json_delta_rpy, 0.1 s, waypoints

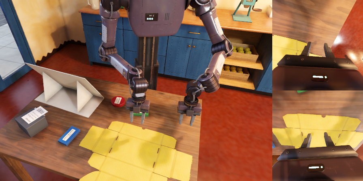R 420 -137 106, 15 -6 -99, 32 95 -1, 45. L 444 122 81, 13 -5 -99, 28 96 -1, 45. Base. Camera 1071 -226 844, -77 10 -63, 12 99 1

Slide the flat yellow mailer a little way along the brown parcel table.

{"right": {"position": {"x": 7.1, "y": -32.0, "z": -22.5}, "rotation": {"roll": -0.2, "pitch": -1.4, "yaw": -2.8}}, "left": {"position": {"x": 19.7, "y": -47.5, "z": -9.8}, "rotation": {"roll": -0.5, "pitch": -1.6, "yaw": -2.5}}, "base": {"forward": -0.4, "left": -0.4, "turn_left": 0.0}}
